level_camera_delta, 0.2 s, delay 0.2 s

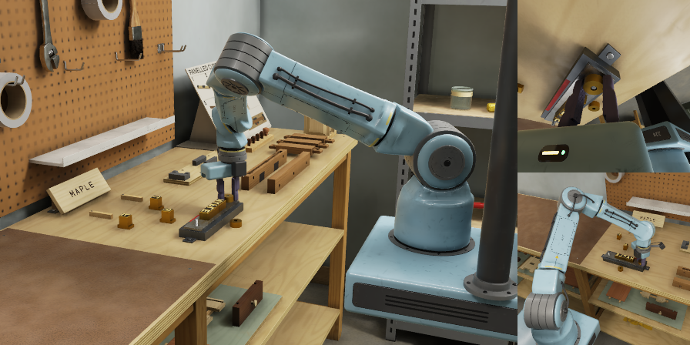R -57 512 1552, 1 100 -1, 86 0 51, 26. Base. Camera 551, 0 28 96, 100 -1 0

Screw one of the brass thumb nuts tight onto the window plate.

R502500505500482499515 B500500500
